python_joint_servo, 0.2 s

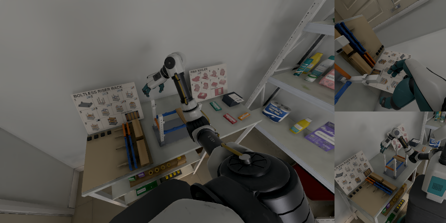R joints 43 25 104 61 -108 -61, 548 -264 331, 41 -6 -91, 16 99 0, 61, tips 15 9 124, 24 84 125, 6 84 125, -10 40 66, -22 39 59. Torso joints 457. Base. Camera 61 -48 712, 59 -37 -71, -53 -85 0
arm.servo_j([0.749, 0.436, 1.811, 1.070, -1.879, -1.063])
arm.gripper.move(0.061)
arm.move_thumb(0.015, 0.009, 0.124)
arm.move_index(0.024, 0.084, 0.125)
arm.move_middle(0.006, 0.084, 0.125)
arm.move_ring(-0.010, 0.040, 0.066)
arm.move_little(-0.022, 0.039, 0.059)
torso.move(0.457)
base.move(0.000, 0.000, 0.000)

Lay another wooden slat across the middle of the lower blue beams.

arm.servo_j([0.744, 0.232, 1.838, 0.862, -1.908, -1.079])
arm.move_thumb(0.015, 0.008, 0.124)
arm.move_index(0.024, 0.085, 0.125)
arm.move_middle(0.006, 0.085, 0.126)
